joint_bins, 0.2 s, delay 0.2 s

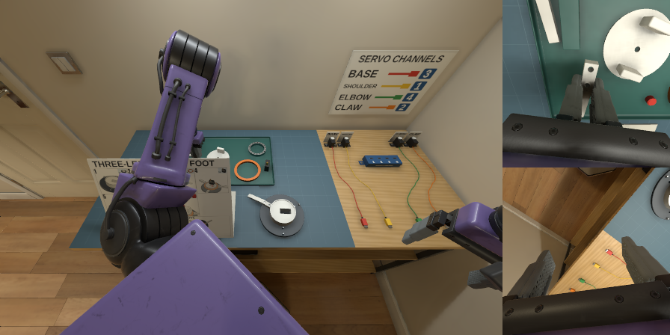R joints 148 42 53 119 101 94 -149, 398 -147 1116, 0 0 -100, 0 100 0, 94. L joints 127 21 -48 98 57 -46 141, 340 599 872, 0 0 -100, 54 -84 0, 16. Torso joints 769. Base. Head 43 52. Camera 105 53 1478, 45 42 -79, 68 -73 0

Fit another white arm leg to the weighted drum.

128 128 128 128 128 128 128 255 134 117 147 133 111 134 87 1 128 128 128 128 128 128
